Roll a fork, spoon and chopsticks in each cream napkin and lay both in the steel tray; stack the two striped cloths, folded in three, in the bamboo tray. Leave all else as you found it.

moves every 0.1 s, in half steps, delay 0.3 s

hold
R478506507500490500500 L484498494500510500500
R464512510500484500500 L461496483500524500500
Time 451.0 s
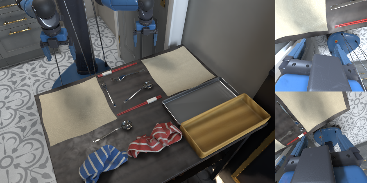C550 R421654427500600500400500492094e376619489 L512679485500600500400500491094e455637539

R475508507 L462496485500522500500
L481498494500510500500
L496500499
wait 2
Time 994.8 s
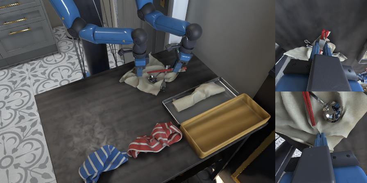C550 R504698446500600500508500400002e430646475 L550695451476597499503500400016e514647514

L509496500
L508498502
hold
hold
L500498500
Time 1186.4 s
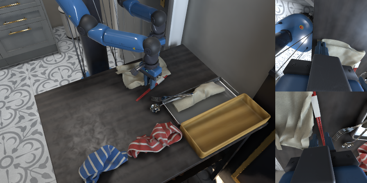C550 R516694423500600500572500430025e446635461 L528699485500600500542500409003e486649553

R501520498
R501518498
R501512498
hold
hold
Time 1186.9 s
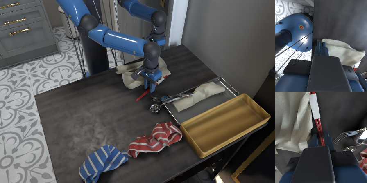C550 R516700422500600500572500431025e447635461 L528699485500600500542500409003e486649553

hold
R499498502500500500493
hold
R500500500
hold
R500500500500500500493
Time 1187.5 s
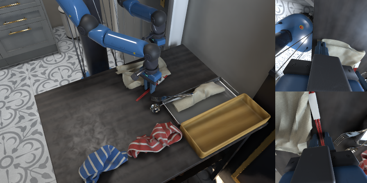C550 R516701422500600500572500431025e447634461 L528699485500600500542500409003e486649553

hold
R500500500500500500496
hold
R500500500500500500496
hold
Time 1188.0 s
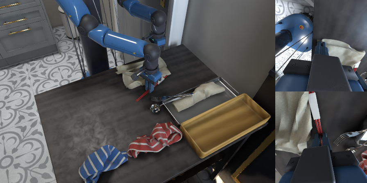C550 R516701422500600500572500431012e447634461 L528699485500600500542500409003e486649553

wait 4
R498498499
R494498495500498500500
R493498492500496500500
R493498492500496500500
R491498491500496500500
R491498491
R493498492500498500500
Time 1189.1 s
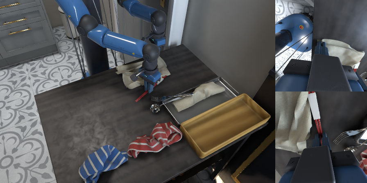C550 R515700421500600500573500432011e446635461 L528699485500600500542500409003e486649553

R493498492500496500500
R493498492500496500500
R493498492500496500500
R491498491
R491498491499498502500
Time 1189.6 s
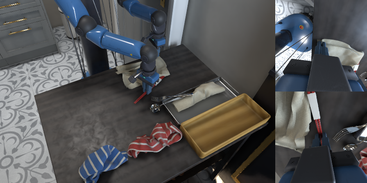C550 R513700419500600500576500435011e445635460 L528699485500600500542500409003e486649553

R492498494499496502500
R493498492500496500500
R493498492500496500500
R493498492500496500500
R493498492500496500500
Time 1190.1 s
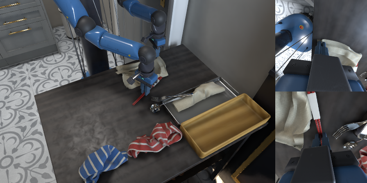C550 R511700416500600500578500437011e444636459 L528699485500600500542500409003e486649553

R494498490500496500500
R494498490500496500500
R493498492500496500500
R493498492500496500500
R493500492500496500500
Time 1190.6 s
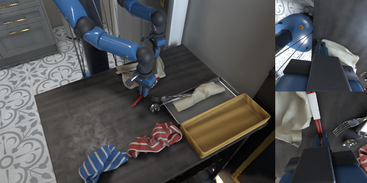C550 R509699414500600500580500440011e443636458 L528699485500600500542500409003e486649553

R494500490500496500500
R494498490500496500500
R493498492500496500500
R493498492500496500500
R493498492500496500500
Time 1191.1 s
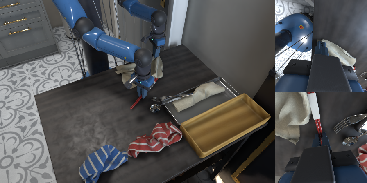C550 R507699411500600500582500443011e442636458 L528699485500600500542500409003e486649553

R494498490500496500500
R494498490500496500500
R494498490500496500500
R493498492
R496500495500498500500
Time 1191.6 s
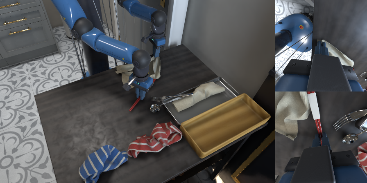C550 R505699409500600500585500447011e441636457 L528699485500600500542500409003e486649553

R497500496
hold
hold
hold
R497498494
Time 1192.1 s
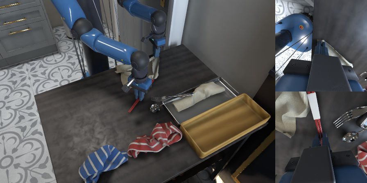C550 R504698407500600500586500449011e441636456 L528699485500600499542499409003e486649553

R491498486
R490498484
R490498484
R489498483
R490498481
R489498483498502499500
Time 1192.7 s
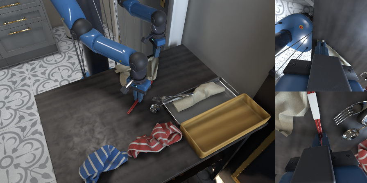C550 R503698405500600500586500449011e440636455 L528699485500600499542499409003e486649553

R485496481498504499500
R477494479498510499500
R473492482500512500500
R472492484500512500500
R473494486499512502500
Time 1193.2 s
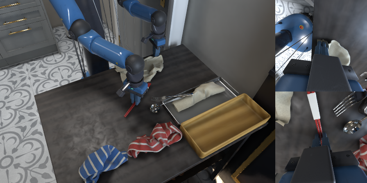C550 R500698401500600500585500448011e439636453 L528699485500600500542500409003e486649553

R480496490499508502500
R489496494500504500500
hold
hold
R500500500
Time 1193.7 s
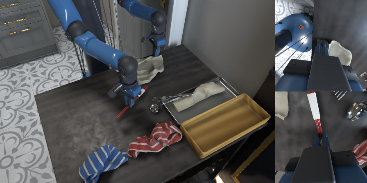C550 R493696396500600499579500439011e436637453 L528699485500600500542500409003e486649553

hold
R497500496500502500500
R484498474500510500500
R469496448502516501500
R462496438502520501500
R461498437500520500500
R461498437500520500500
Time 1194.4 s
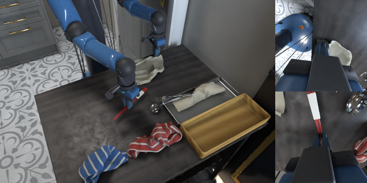C550 R490696392500600499576500435011e435637451 L528699485500600500542500409003e486649553

R462496438500520500500
R465496441500520500500
R467498442498520499500
R469500446500516500500
R473502452500512500500
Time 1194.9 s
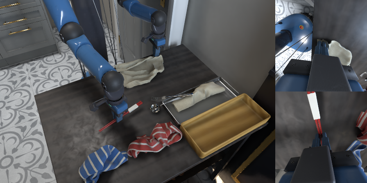C550 R480695376500600501563501423011e434632441 L528699485500600500542500409003e486649553

R477504457499512502500
R479506458499512502500
R482506461498510499500
R483508467498508499500
R490510477
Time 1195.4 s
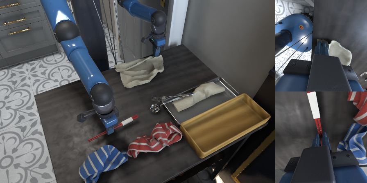C550 R472696361500600501550501414011e433624430 L528699485500600500542500409003e486649553

R494512486500502500500
R498512495500502500500
R500510500
R502508501
R500504500
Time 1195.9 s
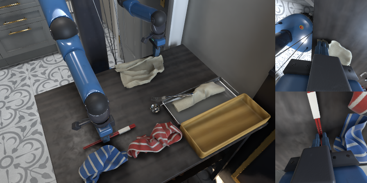C550 R469699354500600500546500411011e434615422 L528699485500600500542500409003e486649553

R500500500
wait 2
R500500500500500500506
hold
R500500500500500500510
R500500500500500500505
